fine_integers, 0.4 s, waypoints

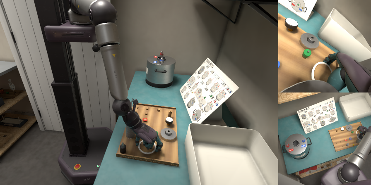R 386 -483 804, 0 0 -100, 94 -33 0, 75, tips 15 1 124, 24 91 126, 6 91 125, -10 41 59, -21 39 54. Base. Camera 285 -992 1394, 9 85 -51, 100 -8 4
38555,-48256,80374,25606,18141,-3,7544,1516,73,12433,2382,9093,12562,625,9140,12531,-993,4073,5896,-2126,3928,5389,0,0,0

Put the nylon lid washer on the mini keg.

39230,-47837,82632,25499,18318,-5,6060,1586,1256,12542,2290,8599,12572,628,8516,12512,-994,4104,5704,-2105,4037,5217,10,-7,-1
